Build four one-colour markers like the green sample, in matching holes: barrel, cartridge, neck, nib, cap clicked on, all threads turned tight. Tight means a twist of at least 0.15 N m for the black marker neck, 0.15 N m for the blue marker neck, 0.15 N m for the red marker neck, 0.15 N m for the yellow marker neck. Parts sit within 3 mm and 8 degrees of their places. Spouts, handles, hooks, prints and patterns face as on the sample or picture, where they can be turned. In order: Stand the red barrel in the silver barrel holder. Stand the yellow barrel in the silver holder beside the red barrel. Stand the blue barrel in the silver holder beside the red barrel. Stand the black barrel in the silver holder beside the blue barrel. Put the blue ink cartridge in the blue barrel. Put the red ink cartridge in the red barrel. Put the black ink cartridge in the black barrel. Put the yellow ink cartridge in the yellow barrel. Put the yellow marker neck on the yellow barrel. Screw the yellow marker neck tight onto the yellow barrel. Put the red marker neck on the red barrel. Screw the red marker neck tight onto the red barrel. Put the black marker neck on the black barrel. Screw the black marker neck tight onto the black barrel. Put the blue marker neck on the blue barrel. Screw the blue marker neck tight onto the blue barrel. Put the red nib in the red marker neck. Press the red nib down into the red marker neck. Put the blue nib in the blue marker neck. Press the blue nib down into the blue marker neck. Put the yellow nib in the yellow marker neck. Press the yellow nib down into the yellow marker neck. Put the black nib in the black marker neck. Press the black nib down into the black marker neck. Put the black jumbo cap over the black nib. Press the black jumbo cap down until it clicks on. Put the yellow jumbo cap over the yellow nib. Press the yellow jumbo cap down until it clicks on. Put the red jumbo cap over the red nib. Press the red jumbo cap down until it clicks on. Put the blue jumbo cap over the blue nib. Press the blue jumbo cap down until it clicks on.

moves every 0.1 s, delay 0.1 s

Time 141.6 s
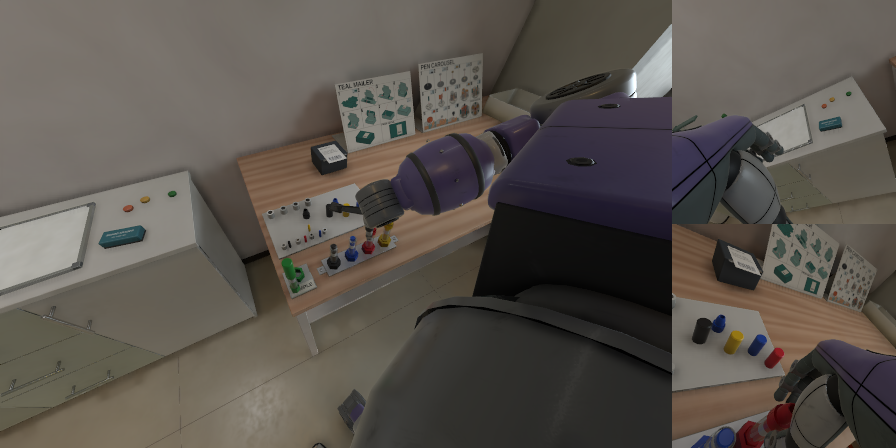C550 R526619345500600500533500594032t515523625i523569625m506570626r490541561e584536325 L384533255500600500570500429096t515512623i521394624m504394625r487393622e391532180 E455550

R500500499500447501500
R500499500500447501500e527485469
R501500500499449501500r500500501
R501499501500461501500
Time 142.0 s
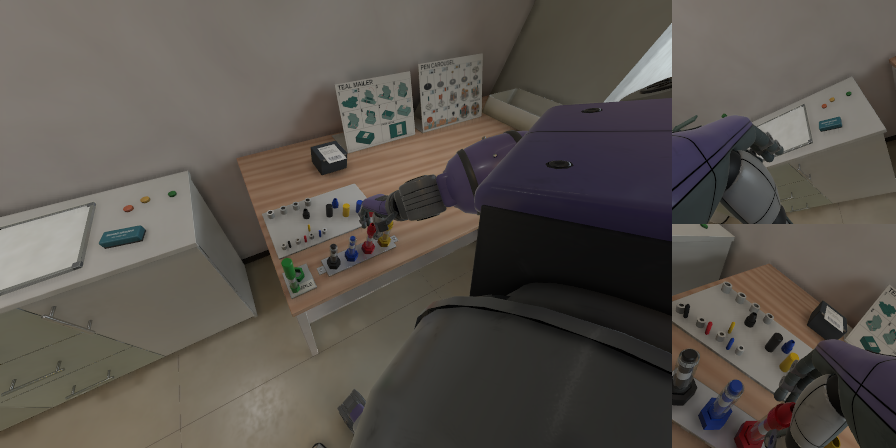C550 R526619345501600499447501585031t515524625i523570626m507570626r490540565e598529311 L384533256500600500570500429096t515512623i521394624m504394625r487393622e391532181 E455550

R500499502500474501500
R500500502500479501500
R500500501500480501500
R501500500499480500500
